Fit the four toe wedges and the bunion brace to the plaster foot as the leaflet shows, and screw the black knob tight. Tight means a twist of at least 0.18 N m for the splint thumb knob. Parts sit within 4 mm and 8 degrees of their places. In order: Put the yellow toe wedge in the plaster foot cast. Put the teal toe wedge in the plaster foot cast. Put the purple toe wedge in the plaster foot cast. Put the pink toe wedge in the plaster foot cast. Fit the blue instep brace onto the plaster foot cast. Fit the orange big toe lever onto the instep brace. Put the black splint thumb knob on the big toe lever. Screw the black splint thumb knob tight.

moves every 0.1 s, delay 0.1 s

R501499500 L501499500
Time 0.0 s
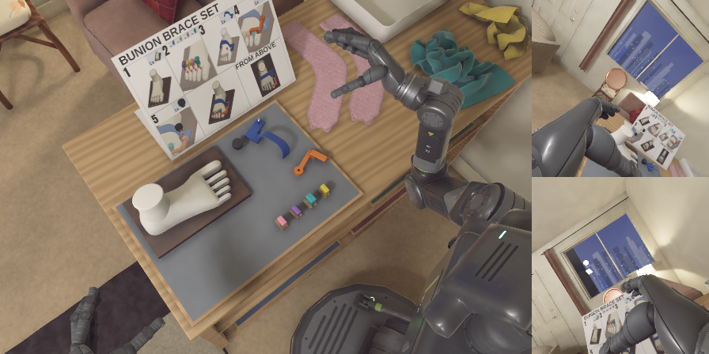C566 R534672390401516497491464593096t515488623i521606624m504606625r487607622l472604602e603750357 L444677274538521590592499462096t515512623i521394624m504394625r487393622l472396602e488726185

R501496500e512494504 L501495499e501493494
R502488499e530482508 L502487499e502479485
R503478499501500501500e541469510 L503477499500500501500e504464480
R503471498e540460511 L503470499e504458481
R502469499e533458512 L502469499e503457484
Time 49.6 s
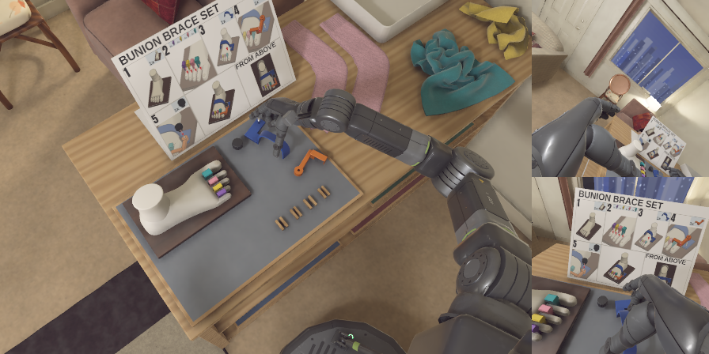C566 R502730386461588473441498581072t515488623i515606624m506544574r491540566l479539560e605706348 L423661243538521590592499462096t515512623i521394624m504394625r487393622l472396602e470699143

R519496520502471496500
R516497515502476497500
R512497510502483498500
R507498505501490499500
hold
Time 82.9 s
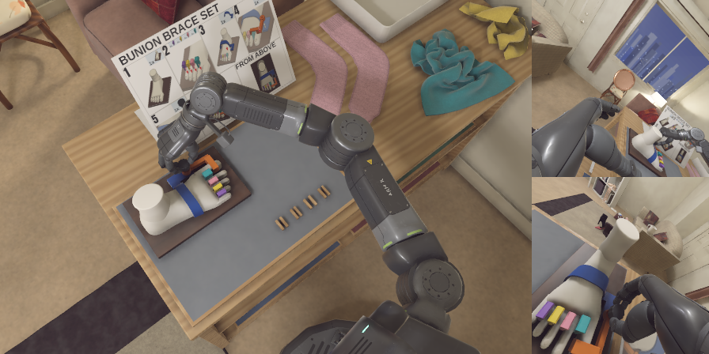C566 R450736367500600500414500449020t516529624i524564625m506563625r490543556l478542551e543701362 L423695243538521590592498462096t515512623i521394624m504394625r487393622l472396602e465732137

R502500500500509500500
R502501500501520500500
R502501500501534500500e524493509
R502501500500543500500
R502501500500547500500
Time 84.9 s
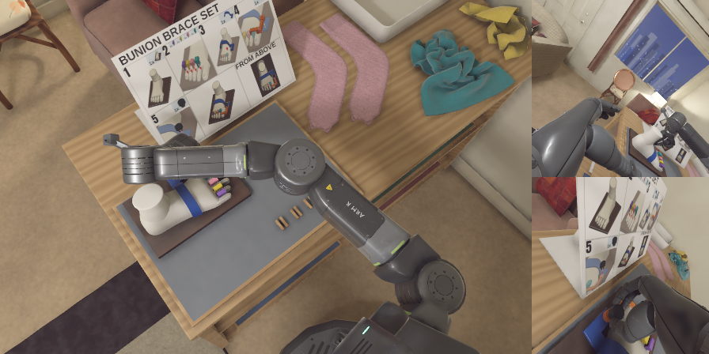C566 R451736367500600500552500585022t515527624i524564625m506564625r490543556l478542551e517690343 L423696243538521590592498462096t515512623i521394624m504394625r487393622l472396602e465732137

R502499500500493500500t500499500i500502500m500502500
R501499500500486500500t500498500i500503500m500503500
R501498500500476500500t500495500i500506500m500507500r500499502l500499501
R501498500499461500500t500495500r500496504l501498505e531493525
R502498500499450500500t500497500i499504500r500499505l500499503
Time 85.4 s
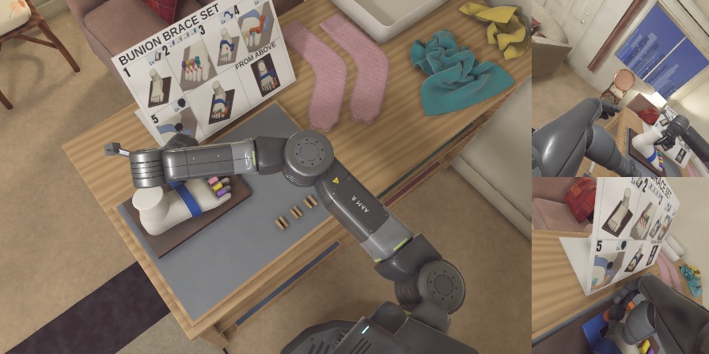C566 R450736367500600500523500597033t515523624i524570625m506571625r490542558l478541553e524689349 L423696243538521590592498462096t515512623i521394624m504394625r487393622l472396602e465732137

R502499500499444500500r500499503l501498505
R502500500500442500500r500501504l500499504
R501499500500442501500e545505524
R501499500500443501500r500501503
R501498500499443501500r500500502l501500501
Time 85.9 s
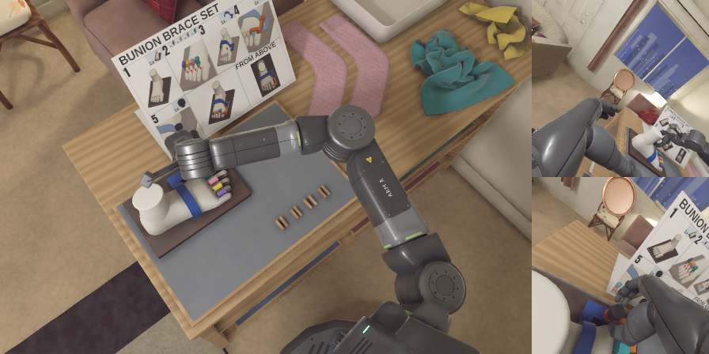C566 R451736366501600500435500576035t515522624i523572625m506572625r490541563l478539558e545690362 L423695243538521590592498462096t515512623i521394624m504394625r487393622l472396602e465732137

R502499501499444500500l501500501
R501499502499447501500
R501499501499450501500r500499501
R500499500499451501500e495511499
R500498500500451501500r500499501
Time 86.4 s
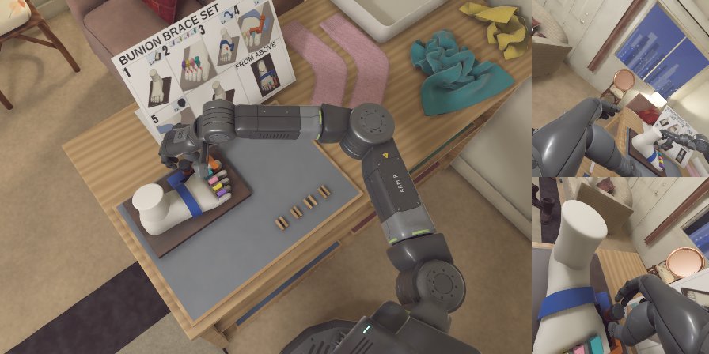C566 R451736367501600500400501500035t515522624i523572625m506572625r490541565l479539559e552697365 L423695243538521590592498462096t515512623i521394624m504394625r487393622l472396602e465732137

R500498500500449501500e471515491
R501499500500447500500
R501500500499449500500t500504500i500497500m500496500
R500499499500458501500i500496500m500495500
R501499499500471501500t500504500
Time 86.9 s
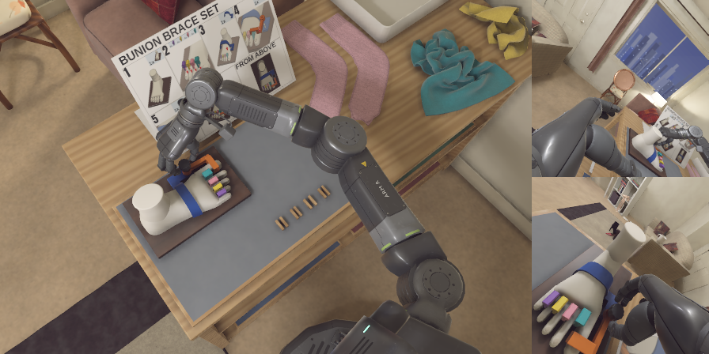C566 R450736367500600500431500428030t515524624i523569625m506569625r490540566l479539559e535700358 L423696243538521590592498462096t515512623i521394624m504394625r487393622l472396602e465732137

R502498499501485500500t500504500i500496500m500495500
Ri500496500m500495500
Rt500503500i500496500m500495500
R501499500500500500500t500499500i500496500m501500500
Rt501506499i500498500m500498499
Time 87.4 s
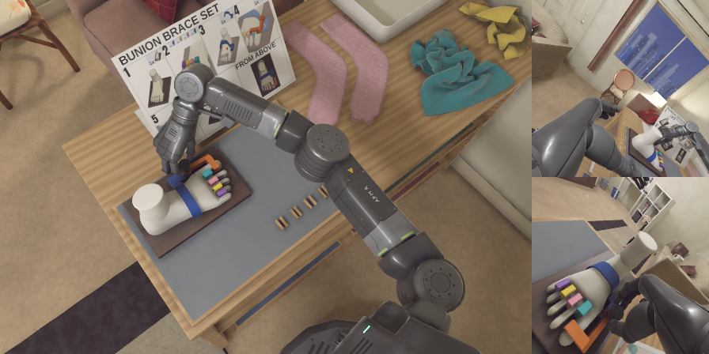C566 R451736367500600500441500419024t515526624i524565625m506564626r490540566l479539559e530699354 L423695243538521590592498462096t515512623i521394624m504394625r487393622l472396602e465732137

Rt501515496i499495498m500494497r500500497l500500498
Rt502520495i499494498m499492497
Rt501514496i499494498m500493497r500500497l501500497
Rt501514496i499493498m500492497r500500497
R502498500t501514496r500500497l501501498
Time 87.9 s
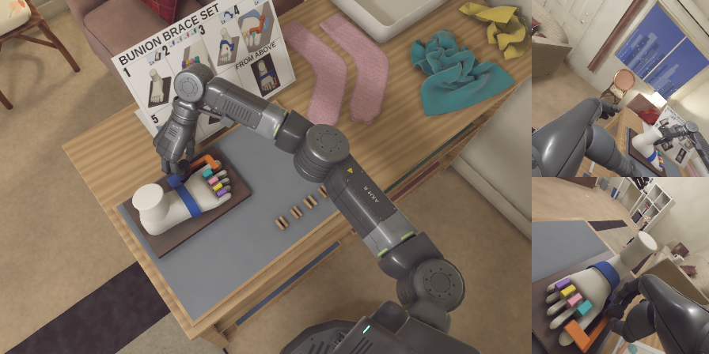C566 R450736367500600500441500419021t515529624i524565625m506564625r490540562l479539556e529699354 L423695243538521590592498462096t515512623i521394624m504394625r487393622l472396602e465732137

Rt501515496i499492498r500500497l500500498
Rr500500497l500500498
Rt501516495l500500498
Rr500501497l500501498
Rt501517495m499491497l500501498
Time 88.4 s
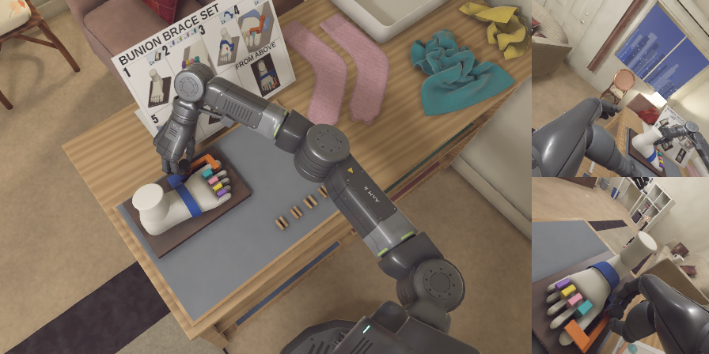C566 R451736367500600500441500419021t515529624i524565625m506564625r490540558l479540553e530699354 L423695243538521590592498462096t515512623i521394624m504394625r487393622l472396602e465732137

R501500499500508500500i499491498l500501498
R501500499500518500500t501517495r499501499
R502501500500533500500t502518494i498491497l500501499
R502500500500545500500r499501499e547503523
R502500500500552500500t502520494i498490497m500490496r500502499
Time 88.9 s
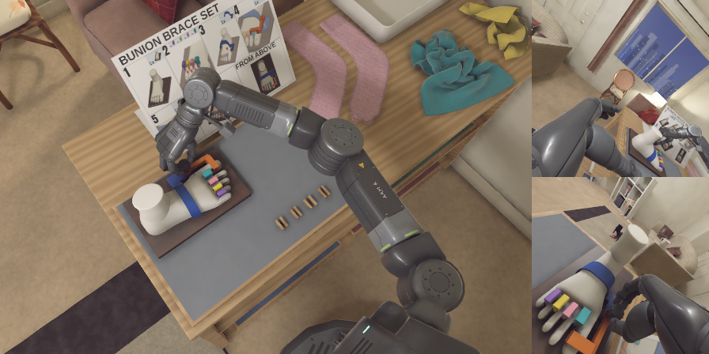C566 R451736367501600500415501447020t515529624i523564625m506564625r490541556l478542551e542701362 L423695243538521590592498462096t515512623i521394624m504394625r487393622l472396602e465732137

R502500499500551501500
R501500499500550501500
R501500499500549500500
R500500499500550500500
R500500500500553500500
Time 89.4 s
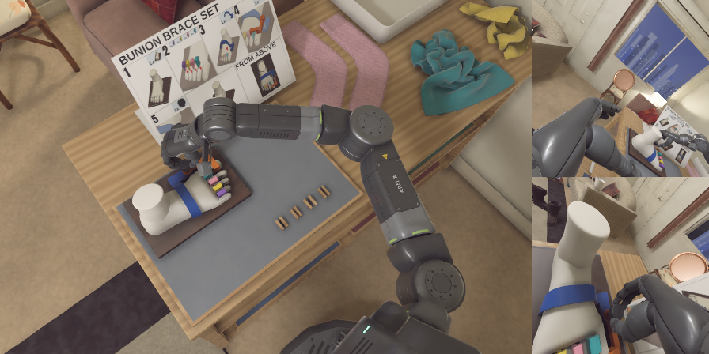C566 R451736367500600500404500527020t514529624i524564625m506563625r490543556l478542551e553697365 L423695243538521590592498462096t515512623i521394624m504394625r487393622l472396602e465732137

R500500500500556500500
R501500500500559500500
R501500500500560500500
R501500500500560500500e452493477
R500500500500560499500
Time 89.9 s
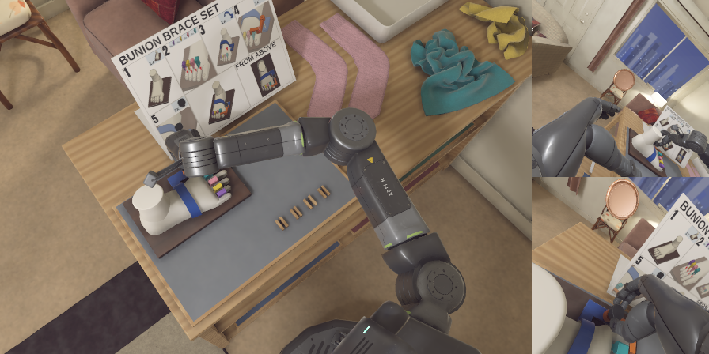C566 R451736367499600500465500594020t514529624i524564625m506563625r490543556l478542551e538694359 L423695243538521590592498462096t515512623i521394624m504394625r487393622l472396602e465732137

R501500500500560499500e448496467
R501500499500559499500e449496462
R502500499500550499500e457492464
R502500499500537499500t503517495i499493497m500492497
R502499499500520499500t501506499i500497499m500497499
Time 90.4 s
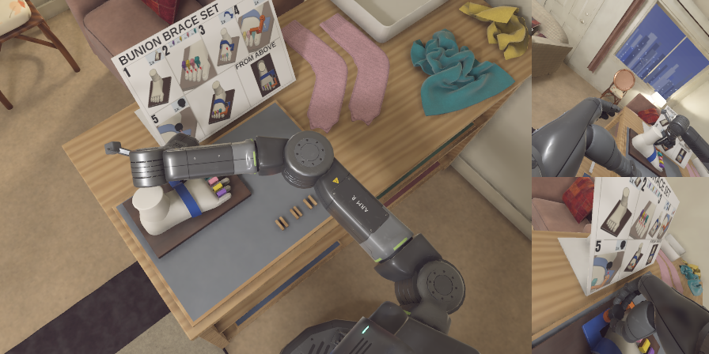C566 R450736367499600500547500588020t514529624i524564625m506563625r490543556l478542551e518691344 L423696243538521590592498462096t515512623i521394624m504394625r487393622l472396602e464732137

R502499500500506499500t500499500i500501500m500501500
R502499500500498500500t500499500m500501500
R502499500500495500500t500498500i499502500m500502500
R502499500500489500500t500498500i500502500m500502500e508495507
R501498500499480500500t500495500i500505500m500506500r500500501l500500501
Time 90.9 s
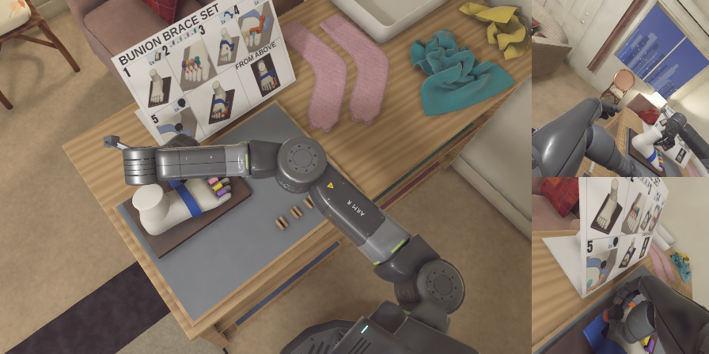C566 R451736367500600501547499588026t514526624i523566625m506566625r490543556l478542551e518690344 L423695243538521590592498462096t515512623i521394624m504394625r487393622l472396602e465732137

R501498500499465500500i500505500m500506500r500498504l501498503
R502499500499452500500t501497500r500499503l501497504
R502499501500444500500r500498506l500499503e546498532
R502499500500443501500r500499505l500499502
R501499500500442501500r500500504l500500502
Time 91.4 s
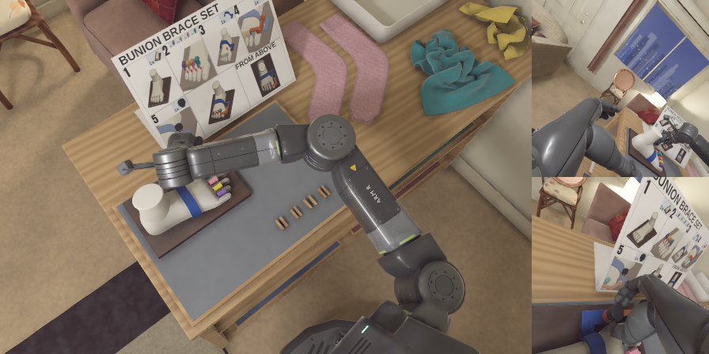C566 R451736367500600500473500596035t515522624i523571625m506572625r490540562l478540555e536689357 L423695243538521590592498462096t515512623i521394624m504394625r487393622l472396602e465732137

R501499500499442500500r500500502e543508521
R501499500499443500500r500500502l500500502
R501499500499445501500
R501499500499447501500r500500502l500500502
R501498501499449501500e510511504
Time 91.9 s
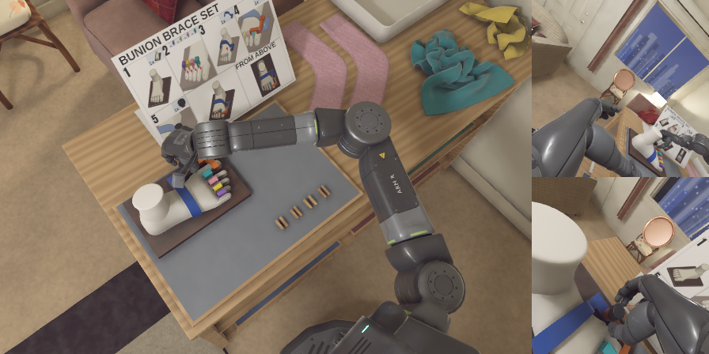C566 R451736366501600500407501537035t515522624i523571625m506572625r490541565l478539558e552694365 L423695243538521590592498462096t515512623i521394624m504394625r487393622l472396602e464732137

R501498501499450501500l501500502
R500498501499451501500
R500499500500450501500
R500499500500447501500
R501499500500447501500t500503500i500498500m500497500
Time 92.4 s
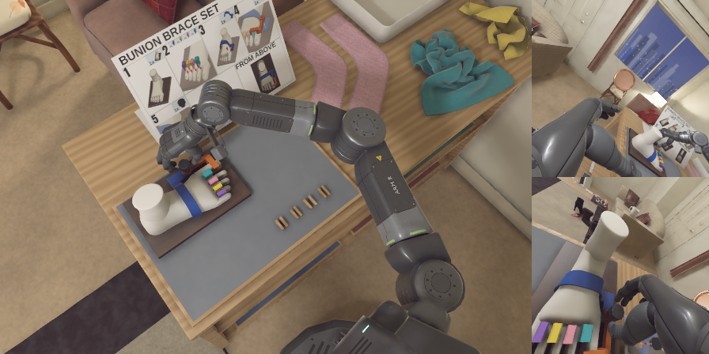C566 R451736367500600501410501456035t515522624i523571625m506572625r490541566l479539560e546699363 L423696243538521590592498462096t515512623i521394624m504394625r487393622l472396602e465732137

R501499499499455501500t500505500i500495500m500495500
R501499499500467500500m500495500
R501498499501481500500t500504500i500495500m500495500
Rt500504500i500495500m500495500
R502499500t500504500i500495500m500495500
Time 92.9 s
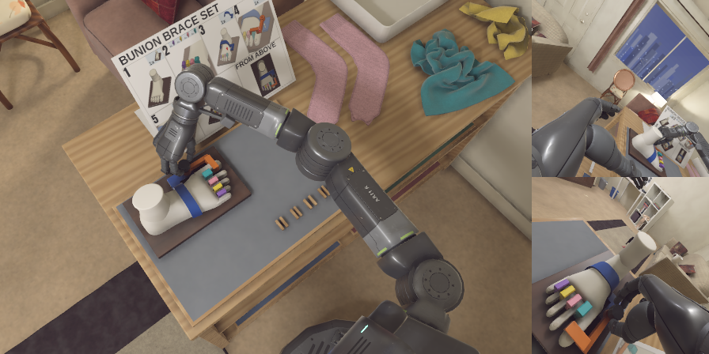C566 R450736366499600500442500419024t515527624i524566625m506565626r490541566l479539560e530699355 L423696243538521590592498462096t515512623i521394624m504394625r487393622l472396602e465732137

Rt500501500i500499500m500499500
Rt501509498i500497499m500497498r500500499l500500499
Rt501518495i499493498m500493497r500500497l500500497
R501500500500505500500t502522493i499490497m500490496
R501501500500514500500r500500497
R502501500500528500500t502522493i498489497m499489496r500500497l501501498
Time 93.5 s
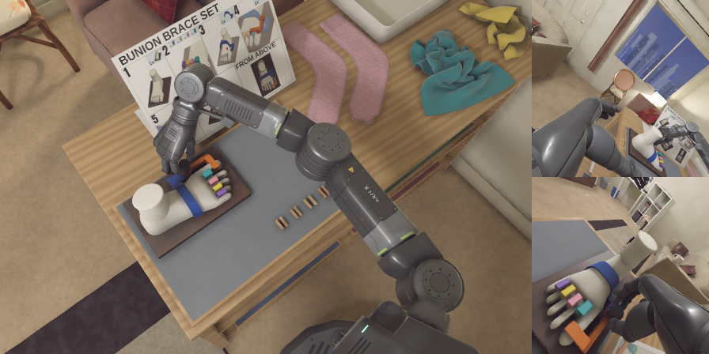C566 R450736367500600500438500421021t515529624i524564625m506564625r490541564l479539557e533700357 L423696243538521590592498462096t515512623i521394624m504394625r487393622l472396602e465732137

R502501500500542500500l501501498
R502501500500551500500r500500497l501501498
R501501500500552501500r500500497l500500498
R501501500500552501500e527489509
R501501500500551501500t505521493r500501497l500500498
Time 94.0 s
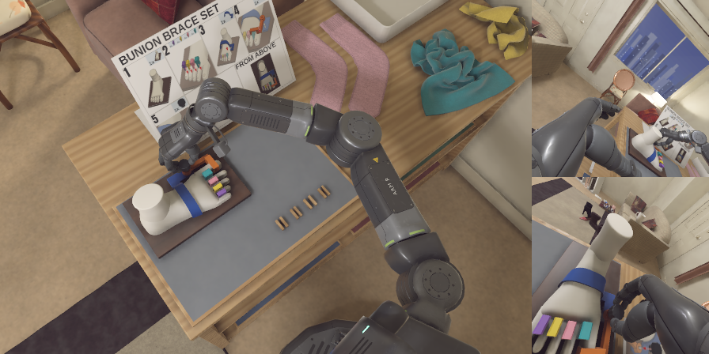C566 R451736366500600501402501481020t514529624i524563625m505564625r490541560l479540554e551699365 L423695243538521590592498462096t515512623i521394624m504394625r487393622l472396602e465732137

R501501500500549500500
R501501500500552500500e492497497
R501501500500555500500i498489496r499501498l500501499
R501501500500558500500
R501501500501559500500
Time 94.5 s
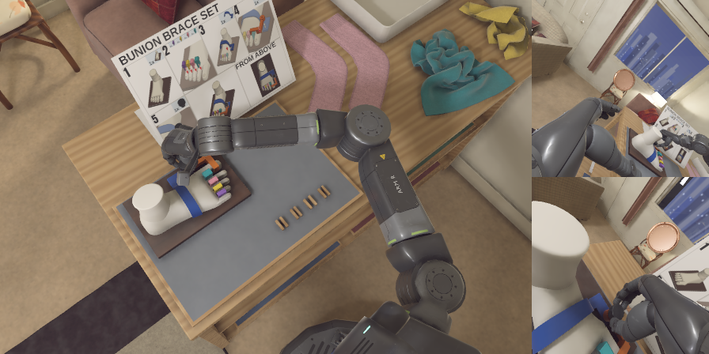C566 R451736366500600499421500562020t515529624i524564625m505564625r490542557l479541552e547696363 L423695243538521590592498462096t515512623i521394624m504394625r487393622l472396602e465732137

R501501500501560499500e456489479
R501501500501560499500
R502501501500560499500e450493469
R502501501500559499500
R502501500500552499500e457495464
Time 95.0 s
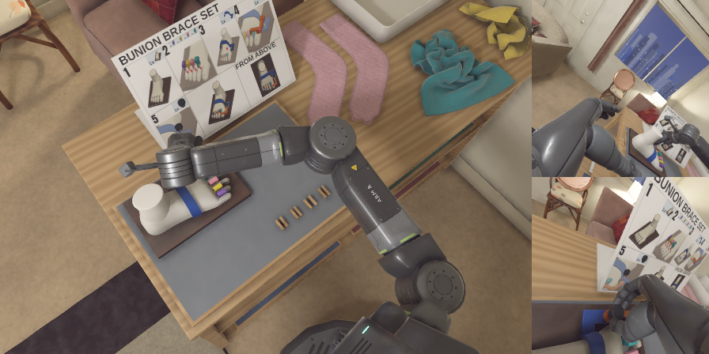C566 R450736367499600500507500600020t515529624i524563625m505564625r490542556l478541552e526693351 L423696243538521590592498462096t515512623i521394624m504394625r487393622l472396602e465732137

R502501499501541499500t504520494r500501500l500501499e464492467
R502500500501525499500t502510498i499495499m500495499
R502499500500510500500t500499500i499500500m500500501r500499500l500500501
R502500500499500500500t500499500i500501500m500501500r500499500l500499501
R502500500500496500500t500499500i500502500m500502500
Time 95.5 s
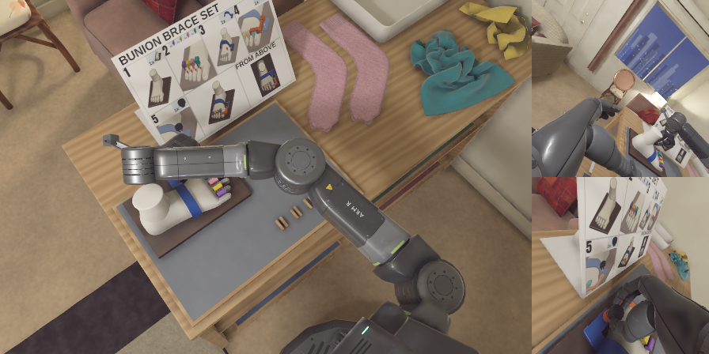C566 R451736367500600500552500585022t515527624i523565625m505564626r490542556l478542551e517690343 L423696243538521590592498462096t515512623i521394624m504394625r487393622l472396602e465732137

R501499500500491500500t500499500i500502500m500502499
R501498500500483500500t500497500i500503500m500504500
R502498500500470500500t500494500i500505500m500506500r500499502l501499502
R502499500500456500500t500496500r500499506l501499503e536494528
R502499501499446500500m501503500
